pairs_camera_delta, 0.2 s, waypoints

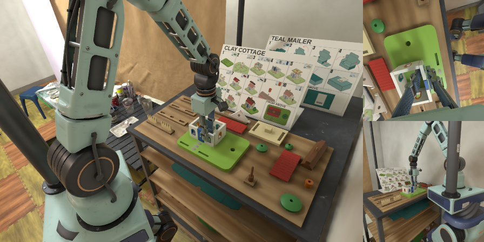R 101 50 769, 11 79 61, -65 52 -55, 20. Base. Camera 598, -11 -79 -61

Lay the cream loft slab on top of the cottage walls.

position x=+0 y=-3 z=-2 rotation rx=+0.1 ry=+0.0 rz=+0.0 grip=+3
